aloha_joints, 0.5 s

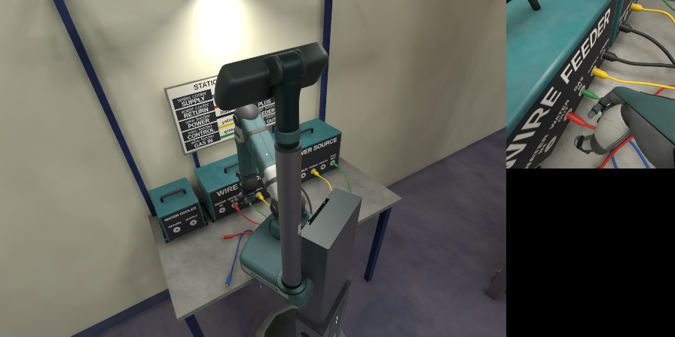R joints 26 43 131 -16 101, 471 -164 988, 62 36 -70, -26 -75 -61, 26, tips 15 19 124, 15 75 125, 7 44 74. Torso joints 840. Base. Camera -307 553 1977, 54 -60 -59, -78 -61 -10
[0.448, 0.750, 2.287, -0.286, 1.758, 0.27, 0.015, 0.019, 0.124, 0.015, 0.075, 0.125, 0.007, 0.044, 0.074, 0.840, 0.000, 0.000, 0.000]

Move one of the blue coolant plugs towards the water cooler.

[0.439, 0.748, 2.259, -0.256, 1.386, 0.27, 0.016, 0.019, 0.124, 0.015, 0.076, 0.125, 0.007, 0.044, 0.074, 0.840, 0.000, 0.000, 0.000]
